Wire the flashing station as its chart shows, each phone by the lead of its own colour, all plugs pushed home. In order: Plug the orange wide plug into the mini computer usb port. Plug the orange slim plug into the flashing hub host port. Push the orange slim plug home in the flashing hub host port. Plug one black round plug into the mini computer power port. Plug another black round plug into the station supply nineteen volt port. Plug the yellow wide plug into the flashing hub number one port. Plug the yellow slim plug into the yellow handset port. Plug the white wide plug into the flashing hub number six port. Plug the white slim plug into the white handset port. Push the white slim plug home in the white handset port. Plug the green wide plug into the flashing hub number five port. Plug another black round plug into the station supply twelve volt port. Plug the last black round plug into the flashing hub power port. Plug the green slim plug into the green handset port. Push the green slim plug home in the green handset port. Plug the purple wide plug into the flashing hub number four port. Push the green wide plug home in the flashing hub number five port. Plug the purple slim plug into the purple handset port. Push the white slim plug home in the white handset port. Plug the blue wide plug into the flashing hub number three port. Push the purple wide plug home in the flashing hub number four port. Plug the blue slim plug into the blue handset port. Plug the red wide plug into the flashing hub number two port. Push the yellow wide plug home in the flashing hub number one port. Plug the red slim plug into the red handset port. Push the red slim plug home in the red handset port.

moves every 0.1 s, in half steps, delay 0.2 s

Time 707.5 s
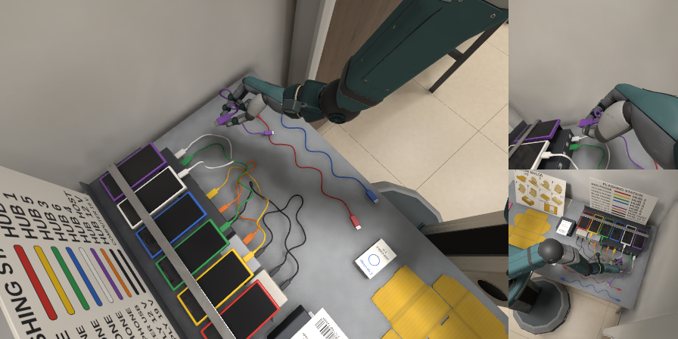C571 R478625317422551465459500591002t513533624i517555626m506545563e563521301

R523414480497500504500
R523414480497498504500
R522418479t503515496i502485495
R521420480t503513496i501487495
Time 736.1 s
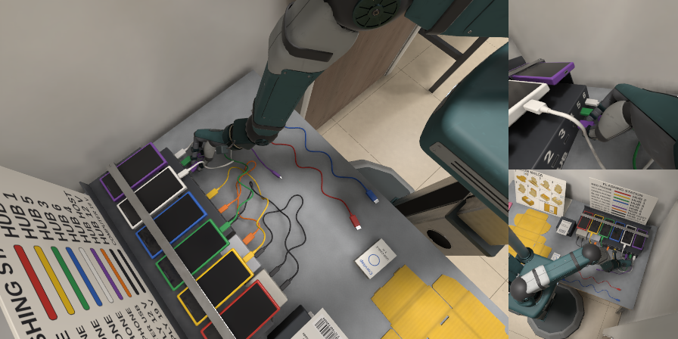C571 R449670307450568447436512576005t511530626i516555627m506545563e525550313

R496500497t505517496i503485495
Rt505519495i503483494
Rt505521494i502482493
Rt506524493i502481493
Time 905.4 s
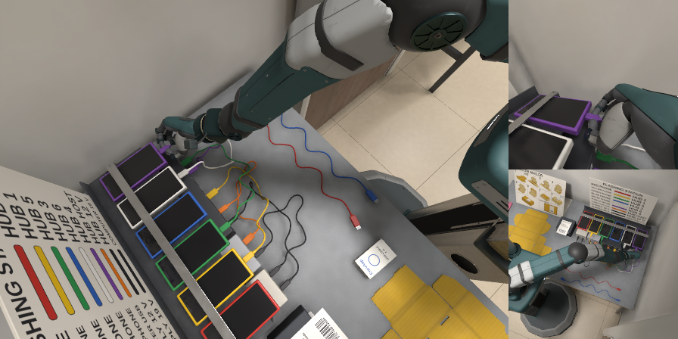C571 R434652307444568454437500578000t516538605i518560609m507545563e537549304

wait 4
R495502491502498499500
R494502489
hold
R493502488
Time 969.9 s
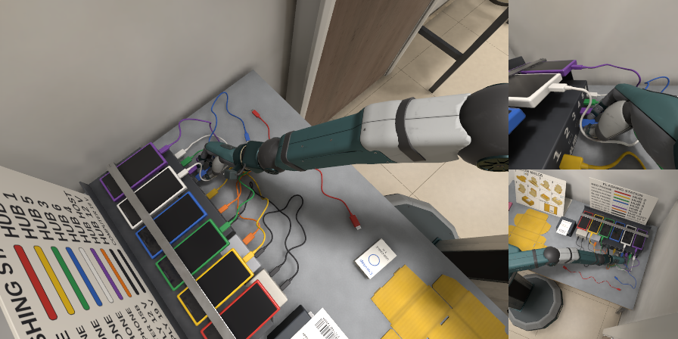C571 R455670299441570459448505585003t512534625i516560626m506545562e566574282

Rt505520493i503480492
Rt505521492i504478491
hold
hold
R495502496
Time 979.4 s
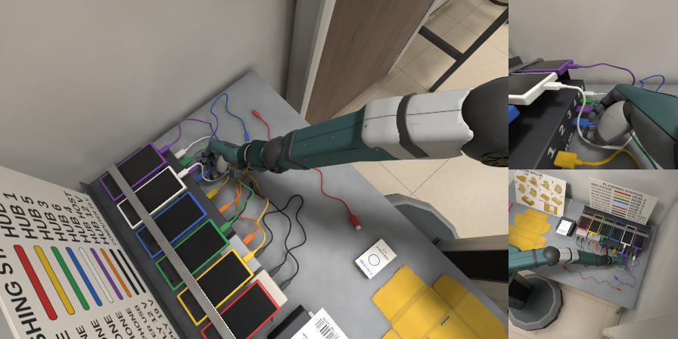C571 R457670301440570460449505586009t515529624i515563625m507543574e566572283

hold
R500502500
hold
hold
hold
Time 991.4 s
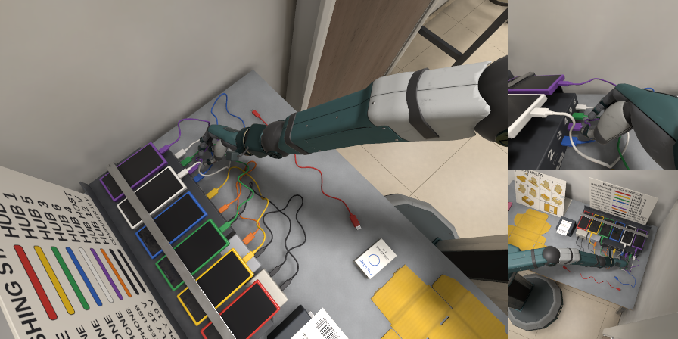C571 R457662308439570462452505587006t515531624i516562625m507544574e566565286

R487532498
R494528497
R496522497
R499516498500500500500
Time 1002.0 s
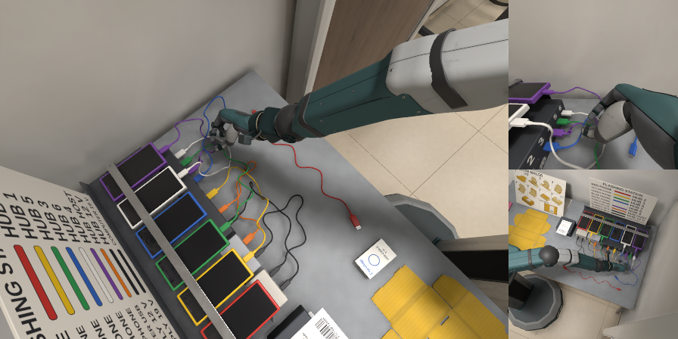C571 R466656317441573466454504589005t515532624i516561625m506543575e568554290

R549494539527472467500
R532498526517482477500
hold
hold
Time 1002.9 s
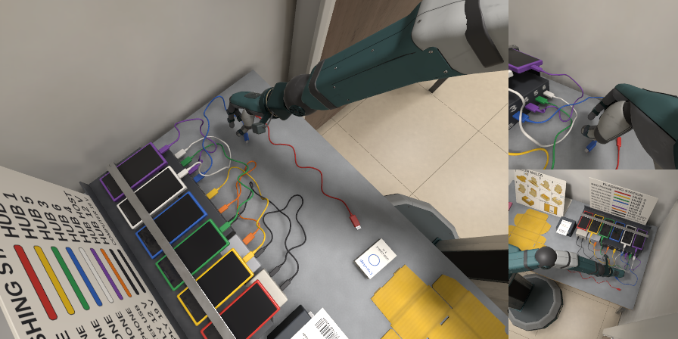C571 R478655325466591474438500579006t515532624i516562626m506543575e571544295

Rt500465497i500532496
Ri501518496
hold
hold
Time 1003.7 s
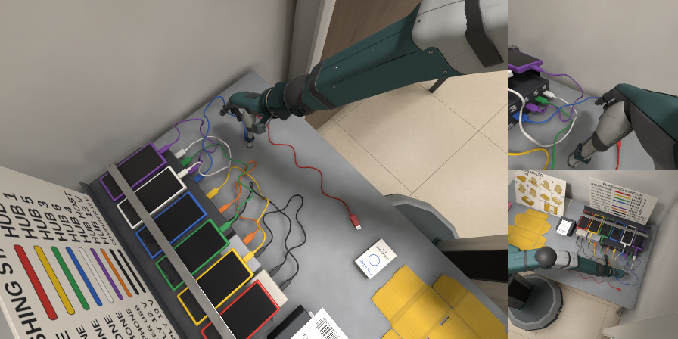C571 R478655325466591474439500579071t515488623i515605624m506543575e571544295

R513542523531460478500t500510491i500487490
R513550523533458477500t500512484i500486484
R513550523531456478500t501511486i501488484
R513550523531456478500t501512490i501490490
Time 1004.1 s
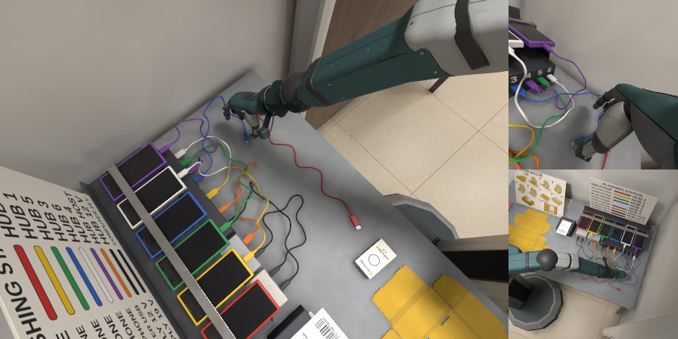C571 R481661329484598486422496562044t515506621i515589624m506543575e571549297

R513546523528460480500t501510496i501490497
R509530516517474486500t501512499i501489500
Rt500500499i500499500m500500499
R500500500502498499500t500503499i500497498m500500498
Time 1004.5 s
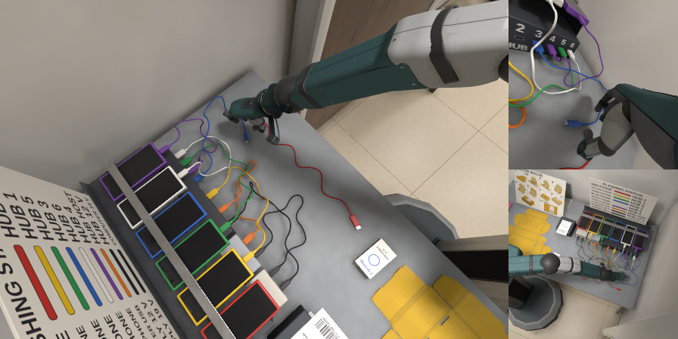C571 R484671335501600505407499535023t516520607i516573608m506543575e570559298

Rt501503500i501497500m500501500
Rt500498500i501495499m500501500
Rt500502499i501491498m500500498
Rt499500500i500499500m500500501
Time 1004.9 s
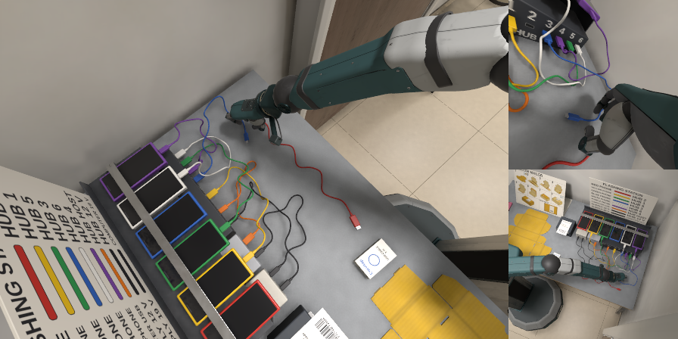C571 R484672335503600508405500531016t517525606i517569607m506543573e571560299

Rt500505499i500498499m500500499
Rt500502501i499503502m500500502
Rt500502500i500498500m499500500
R500500500502498499500t501500501i500502501m500500501
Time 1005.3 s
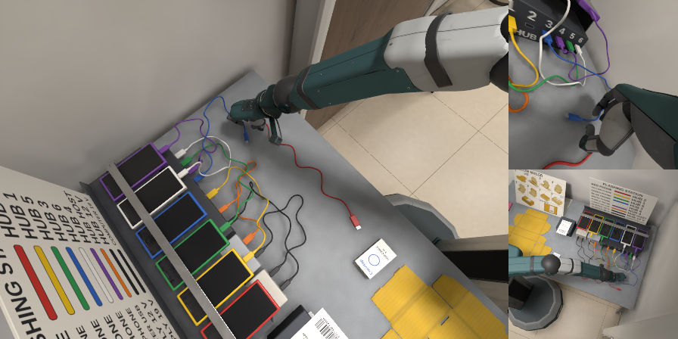C571 R484673335503600508405500531011t517527606i518563607m506544573e571560299

R498504496508484493500
R495508491517470489500
R495512487521460484500
R495512487523458483500
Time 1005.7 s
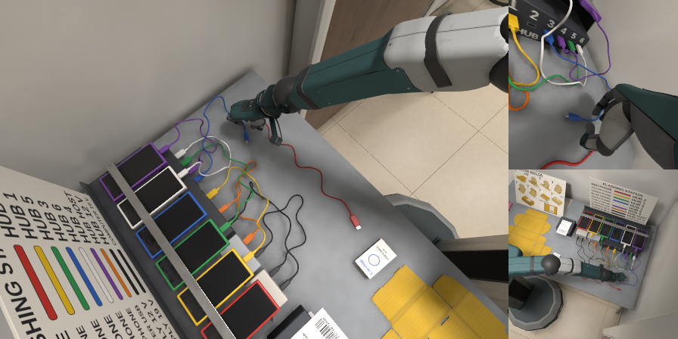C571 R484673335504600509404501529010t517529606i518564607m506543574e570561298

R496510489521458484500
R496512489519460485500
R497514490517468489500
R498516492511478492500
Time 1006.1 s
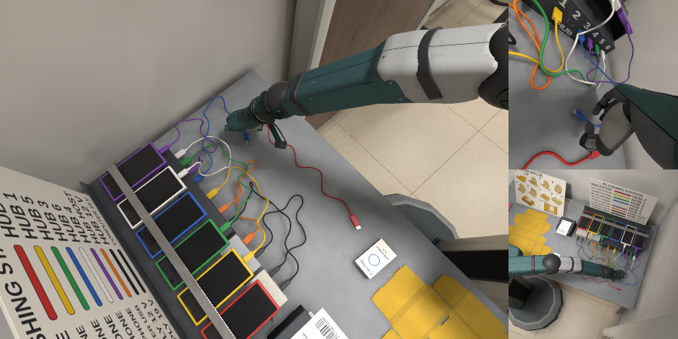C571 R483675334510596528401511500011t518529607i518565608m506544574e570565296

R500516496505488497500
R499514498502496499500
R502516499
R500516500t500505500i500495500
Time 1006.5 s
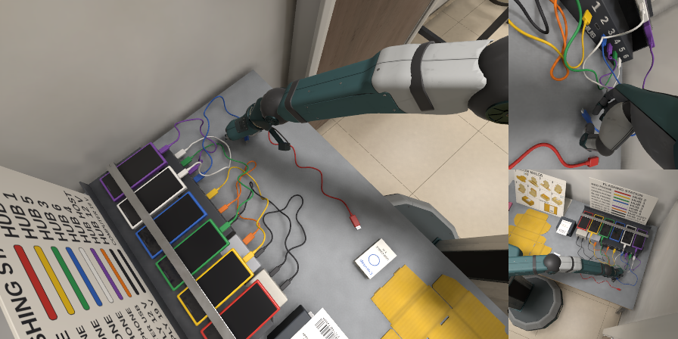C571 R483678332510592538403518484011t518529607i518565608m506544574e569569295

hold
R503506501
Ri501496501
Rt500501500i501496501
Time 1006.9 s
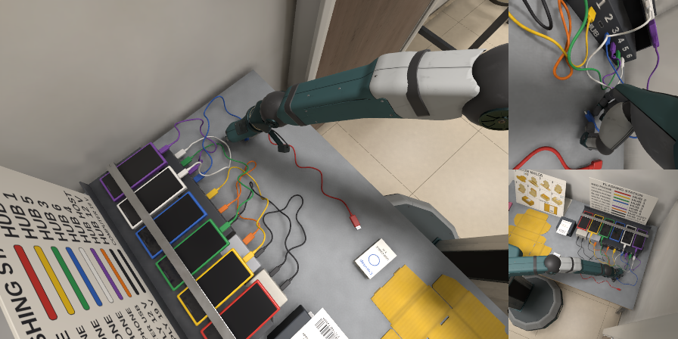C571 R482680332510592538403517483006t518532607i518562607m506544574e569572294

Rt500502500i501495501
Rt500502500i500495500
Rt500499499i500499499
Rt500502498i500498498m500500498
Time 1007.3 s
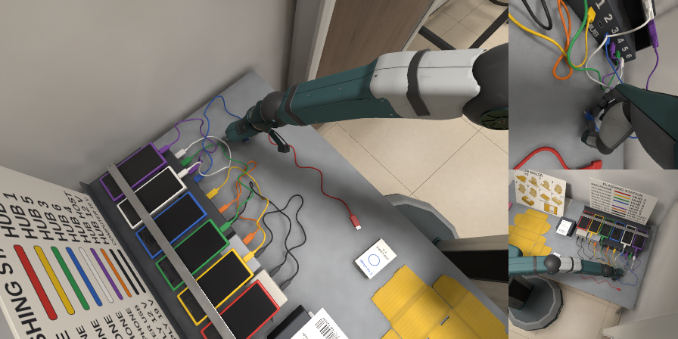C571 R482680332510592538403517483003t518534607i519559608m506544574e569572294

Rm500500497
Ri500497499
Rm500500497
Rm500500497
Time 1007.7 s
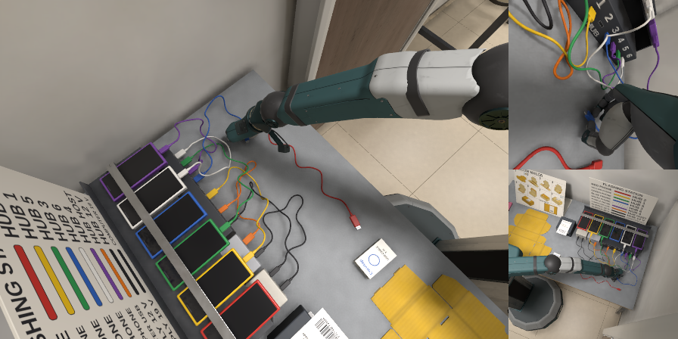C571 R482680332510592538403517483002t518534606i518559607m506544573e569572294

Rt500503499m500500497
Rm500500497
R503506501500500500500
R503506501504500507500m500500497
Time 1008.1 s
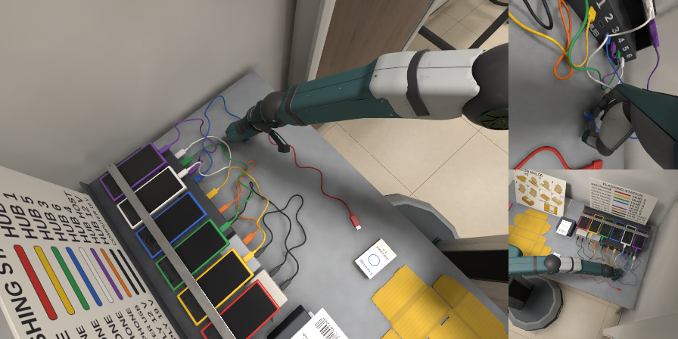C571 R483680332510592538403517483002t518534606i518558607m507544569e570572294

R503506501507500517500
R504506500509500520500
R504506500509498520500
R503508501510498522500
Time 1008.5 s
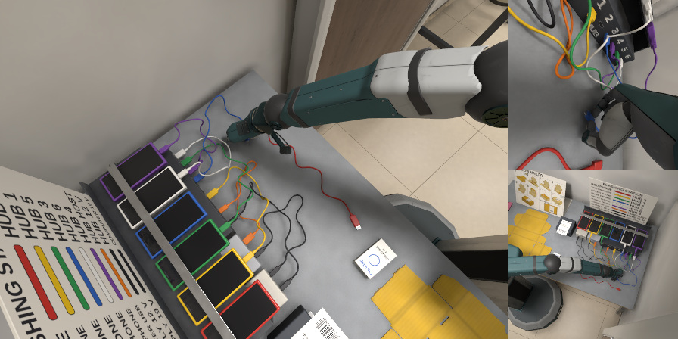C571 R482680332505591540402512484002t518534606i518558607m507544566e569570295

R502508499509498520500
R502506499507500512500
hold
R501506502500500500500
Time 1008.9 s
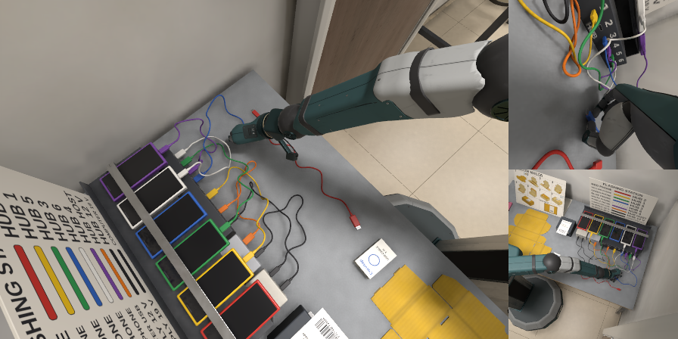C571 R482681332491588546401498483002t517534606i518558607m507544565e569567295

hold
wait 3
R499504503484514495500
R501504506468528492500
R502504508462538493500
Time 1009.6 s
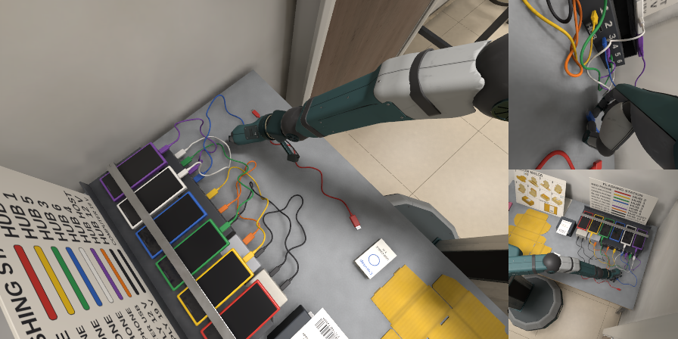C571 R482680332489588547401497483002t517534606i518558607m507544565e569567295

R504502507464540497500
R503502505464542501500
R503502505466544505500
R501502506468544508500
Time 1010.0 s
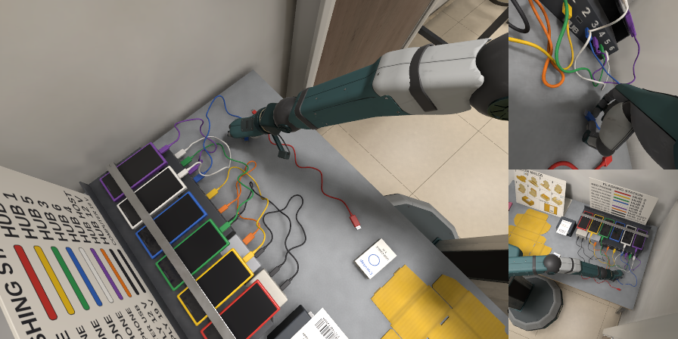C571 R483681332501596526400499506002t517534606i518558607m507544565e570568296

R501502506471544509500t501503498i500498500m500500501
R502502508472544511500
R502502508471544514500
R503502510473544517500t501502499
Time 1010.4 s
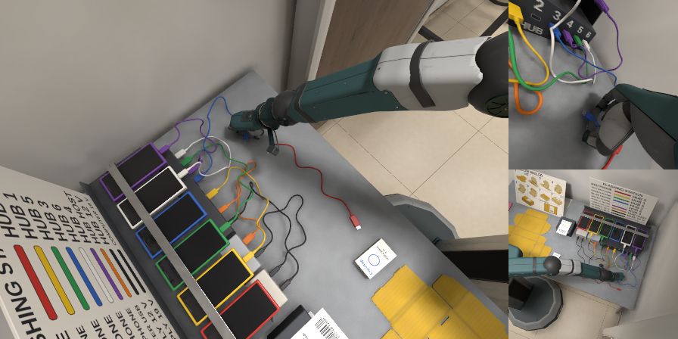C571 R483681332501600503407499537002t517534606i518558607m507544565e570569297

R503502510474542519500
R505502509475542521500
R505502509475540525500
R507502508477540529500
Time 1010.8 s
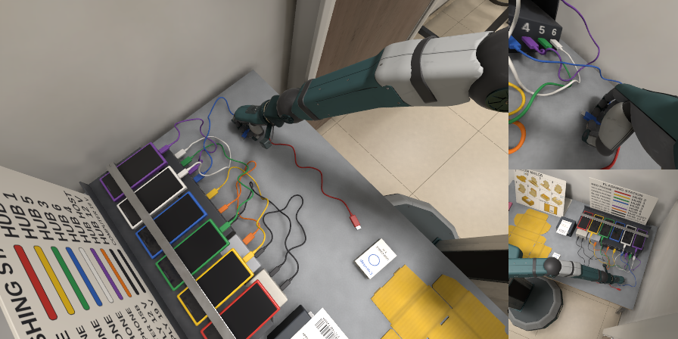C571 R483681333487598485423500564001t518534605i518558608m507544566e571569299

R508504510478538530500
R508504510479536532500
R509504509478534535500
R511506508480532538500
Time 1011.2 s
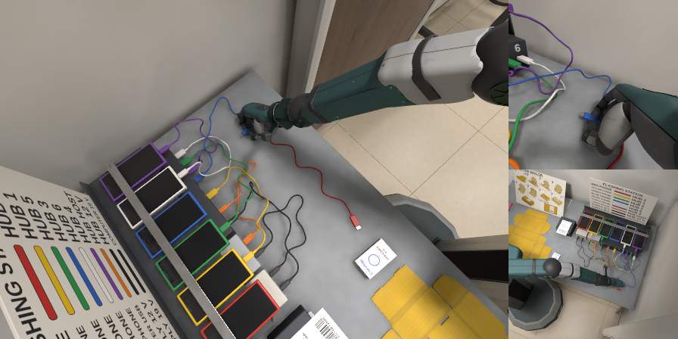C571 R483681334464590476444499583001t518534605i518558608m507544566e572568300

R511506508482530542500
R513508507484526545500
R513508507485522543500i501497499
R512506505490514528500
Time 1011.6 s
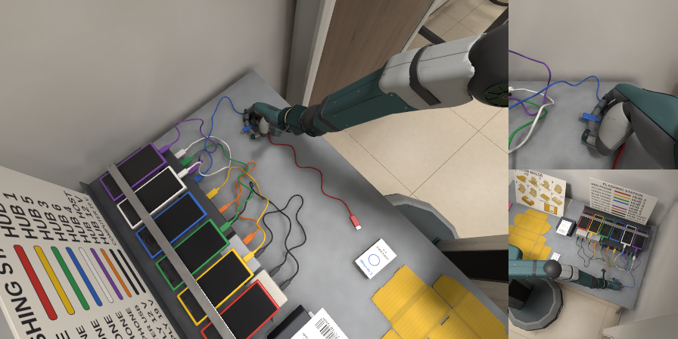C571 R483681336440576475462500592002t518534606i518558608m507544566e572571301

R510508501495506512500
R510510501
hold
hold
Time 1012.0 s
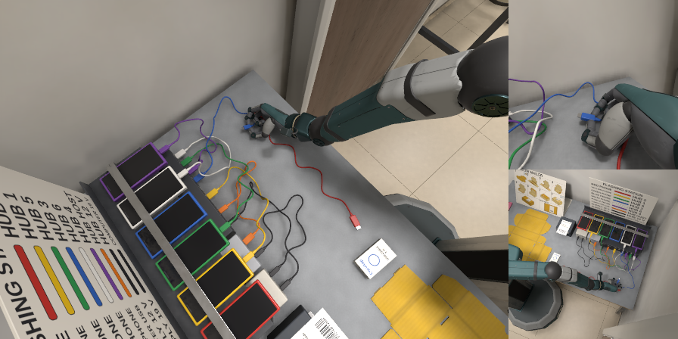C571 R483680337420557479473499596002t519534606i519558608m506544566e573576301

hold
Rt500507497i501492496m500500501
Rt501514493i502487492
Rt501519489i503482488m500501499
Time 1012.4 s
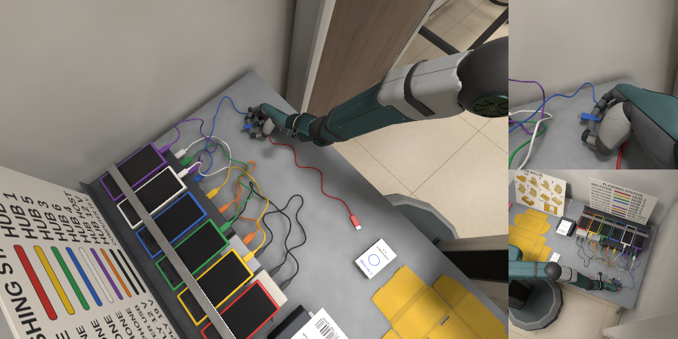C571 R483680337420556479473499596001t519534606i519558608m506544566e573577301

Rm501501498
Rt502518490
Rm501501498
R509506500
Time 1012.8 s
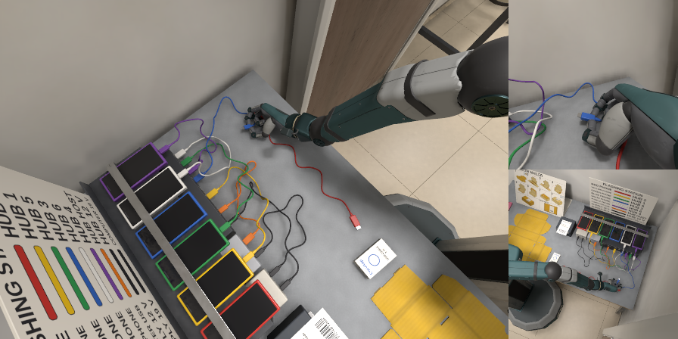C571 R484680337420556479474499596000t518536605i520556607m506544565e573577301

R509492500
R508472498
R502454492498500501500
R499446485500498500500t502516491i502484490m500500499
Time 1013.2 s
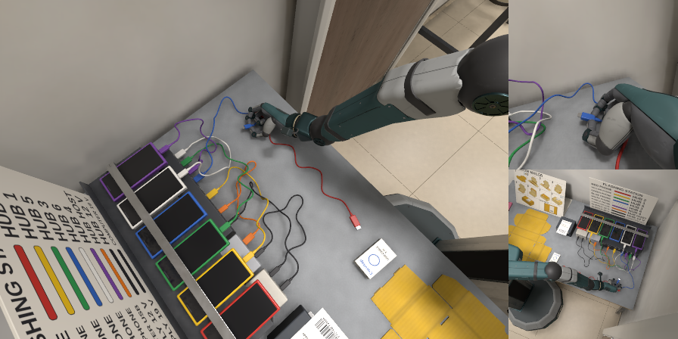C571 R484679337420557479474499597000t518536605i519556607m506545564e573575302

R498440471501494497500t502513494i502488493
R499432462502492495500t501509496i501491495m500500498
R499426453501490493500t501510495i501490494m500500499
R500426450502490492500t501512494i502488493
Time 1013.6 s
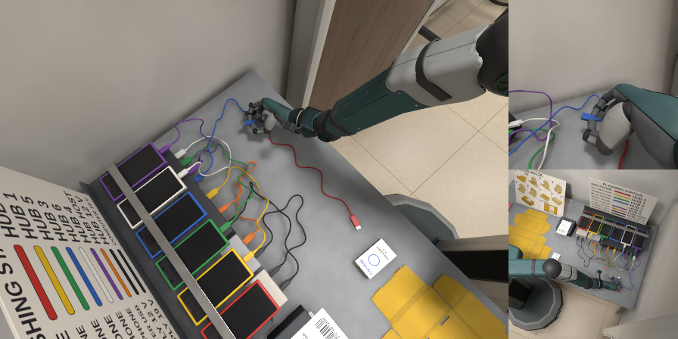C571 R485669335421557478473500596000t517536605i519557608m506545563e572563301

R500426450503490494500t502514492i503486491m500500501
R500426450503490494500t502516491i503485490
R499426448502490492500t503518490i499484490
R498432451502490492500t504518489i502483488
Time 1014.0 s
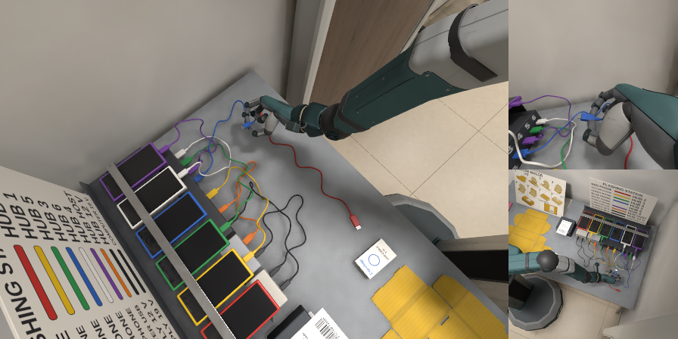C571 R485654325425561473466500594000t517536606i523556608m507545562e571546297

R499456469i504483489
hold
Rt502515492i503486491
Rt501511495i502489494m500501499
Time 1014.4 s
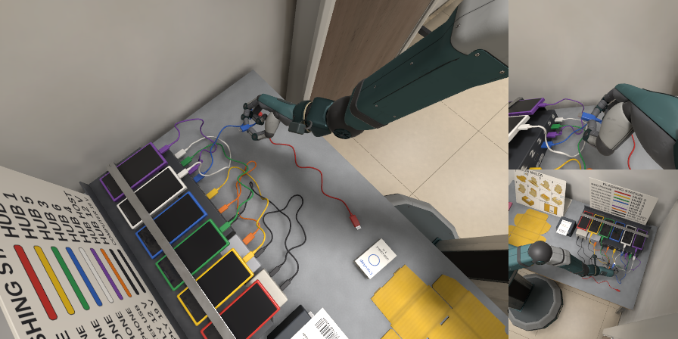C571 R486641317430564470461500592000t517536605i519556608m506545563e573532292

R499500498500500500500t501508497i502491496m500500499
hold
Rt501509496i502491495
B495500501
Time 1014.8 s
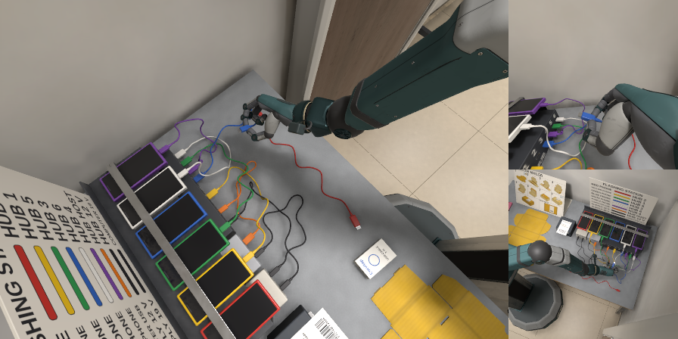C571 R485641316430565470460500592001t517536606i518557608m506546562e573532292

B482500501
B465500500
B453500500
B449500500
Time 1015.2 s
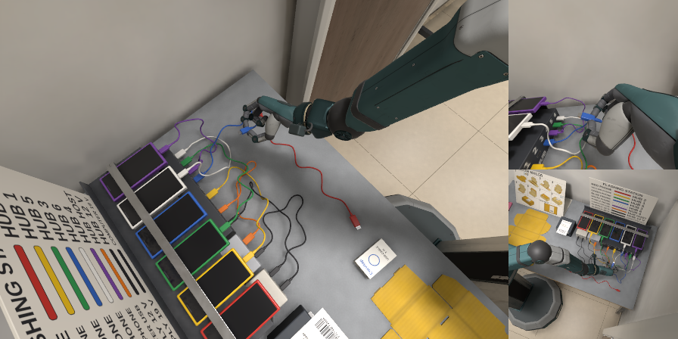C571 R486642314430565469460501592001t517535606i519557608m507545562e575532290

B455500501
B469500500
B486500500
hold
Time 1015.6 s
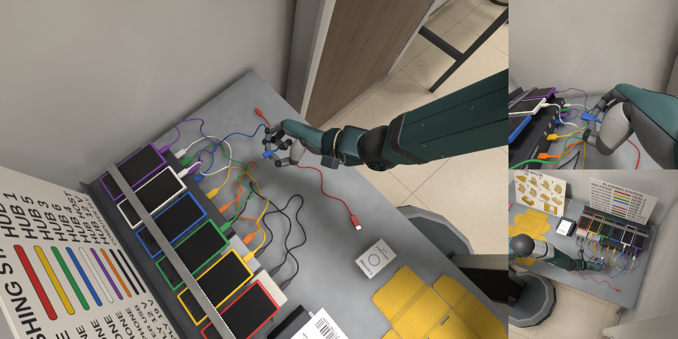C571 R500641299430565470460500592001t517535606i519557608m507545562e587532275

hold
hold
hold
hold
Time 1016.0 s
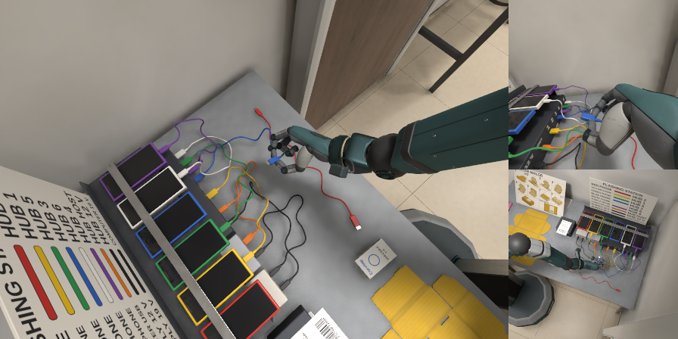C571 R501642297430565470460500592001t517535606i519557608m507545562e590532272

R464510488498496496500
R428518473497492495500
R410524465496490493500t501510495i501490494m500500501
R410522465498490492500t502512494i502488493
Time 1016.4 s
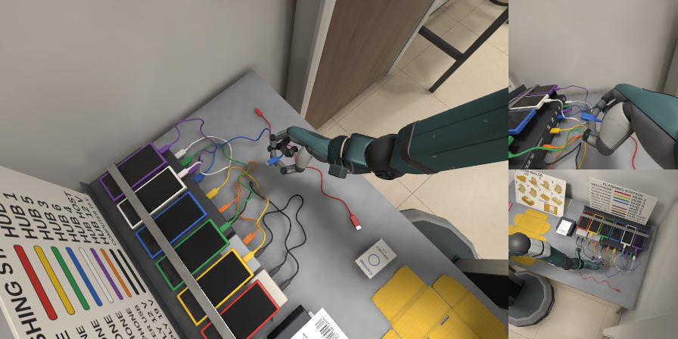C571 R499642296431565469460501591001t517535606i519557608m507545562e589533272

R412522468499490494500t502514493i503487492
R414520468497492495500t502516491i503485490
R425522471497494495500t502517490i504484489
R440520474498494496500t502518489i504482487
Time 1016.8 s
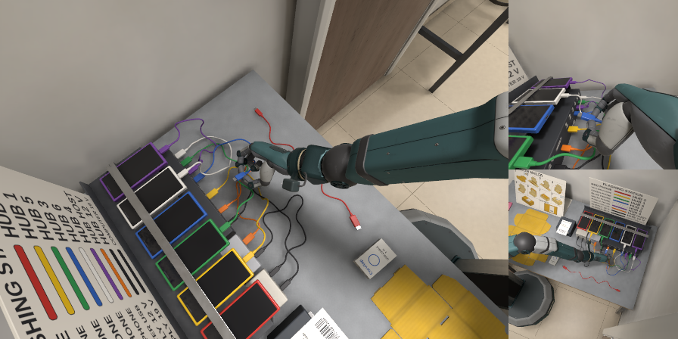C571 R481647288436568463453505588000t518535606i518557608m506545562e584545267

R461518483499496498500
R474514487i504482488
R482514487500498500500t502516491i503484489
R484514488t502512494i503487492m500500499
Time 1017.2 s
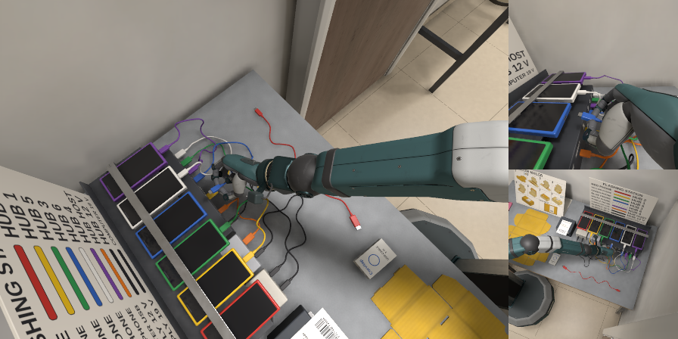C571 R468651283440569459450508586000t517536605i519557608m506545562e582558264

R489510492501498502500t501508497i501491495
Ri502491495
hold
Rm500500501
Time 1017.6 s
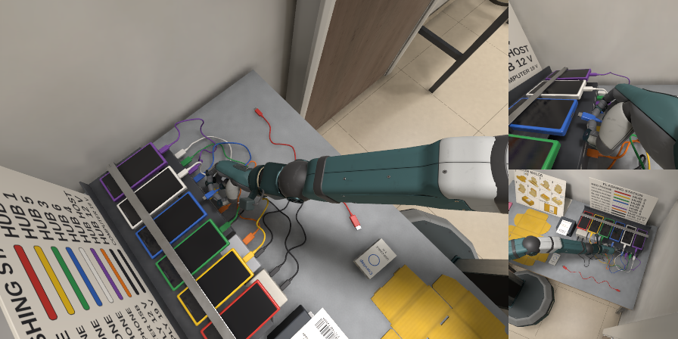C571 R465654280441569458449508585000t517536606i518557608m507545562e581564263

hold
hold
hold
hold
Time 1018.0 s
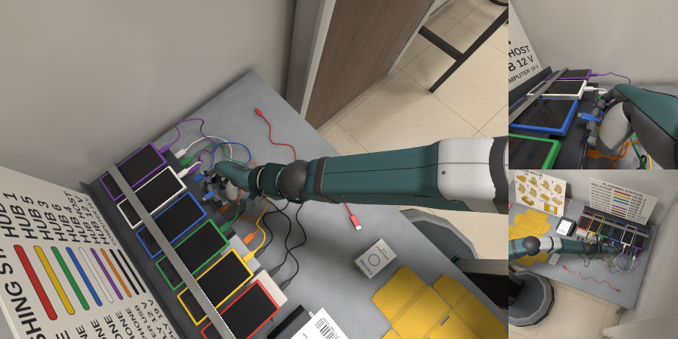C571 R465654280441569458449507585001t517535606i520557608m506545562e581565263

hold
R501500502
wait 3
R496500502505496497500
R494500501511492494500
R491500500512490493500
R490500499512490493500
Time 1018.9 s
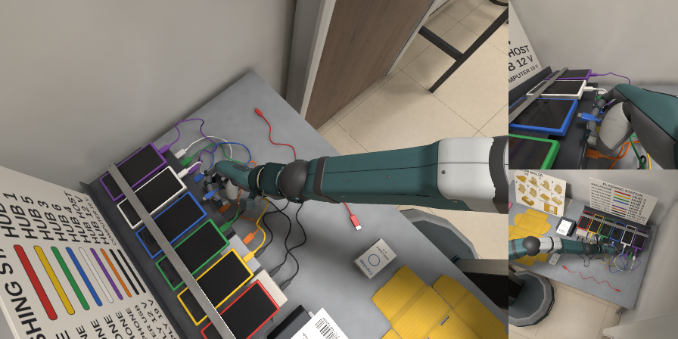C571 R465654281441570459448507585001t517535606i520557608m506545563e581565263

R490500499513490495500
R492500498511490496500
R496500497508494498500
hold
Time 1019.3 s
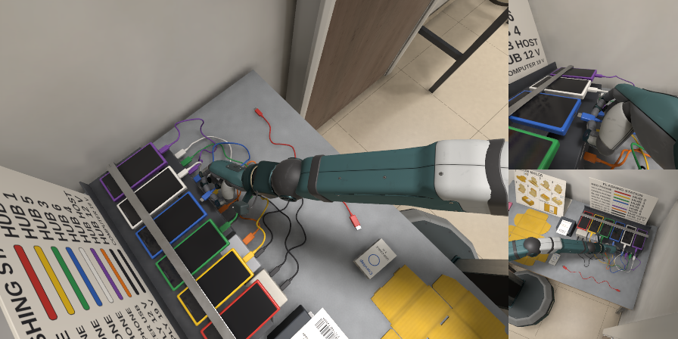C571 R463654281448576461442502581001t517535606i520557608m506545563e581568263

Rt502509495
R500498500500500500500
hold
hold
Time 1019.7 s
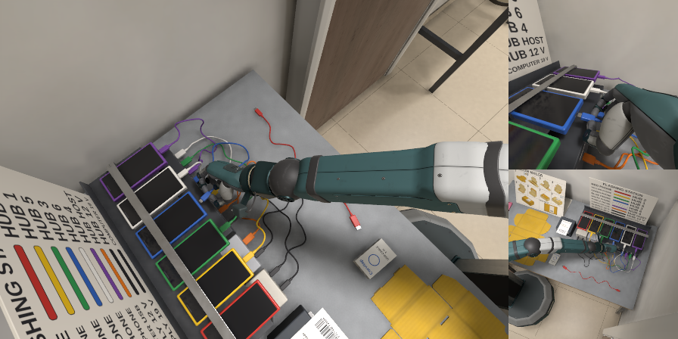C571 R463655280449577462439500580001t517535606i520557608m506545563e582569262

R501500502
hold
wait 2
R501500497495502496500
R501502497492504493500
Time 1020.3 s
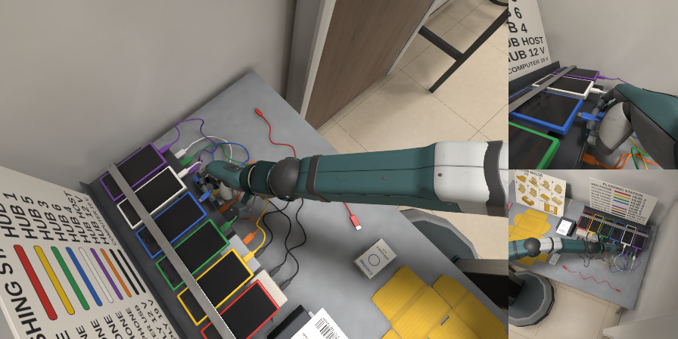C571 R463654280450578462439500580001t518535606i520557608m506545563e582569262

R501502497490506494500
R503502496492506493500
hold
hold
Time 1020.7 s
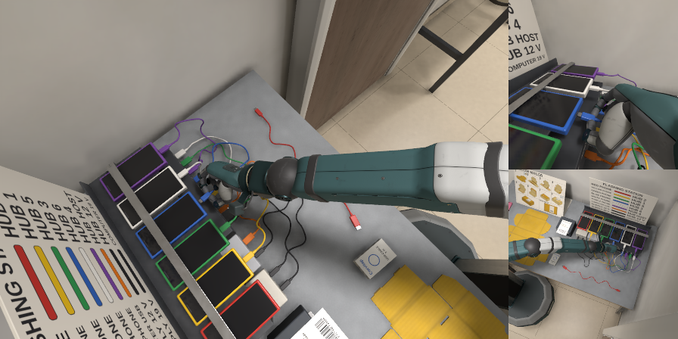C571 R463655280451577460442506581001t518535606i520557608m506545563e582570262

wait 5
R499498498
R497498499
R497498499
R496500497
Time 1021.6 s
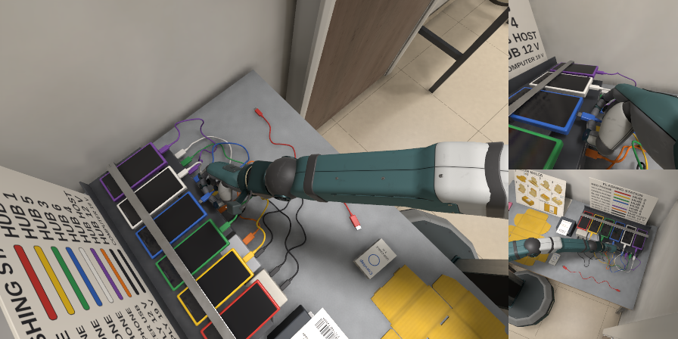C571 R463655279452578459443508582001t518535606i520557608m506545563e582570262

hold
R498500496500500500500
Rt502511495i501490494
R499498498t502513494i501488493
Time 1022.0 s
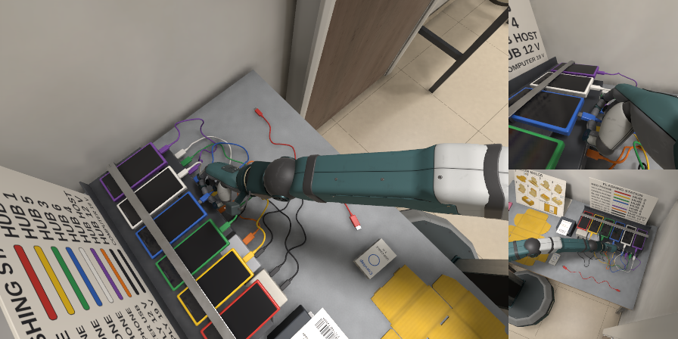C571 R462655279452578459443508582001t517535606i520557608m506545563e582571262

Rt503515492i502486491
Rt503516491i502484490
R499500498500500500500t504517490i501483489
Rt504518489i503482488
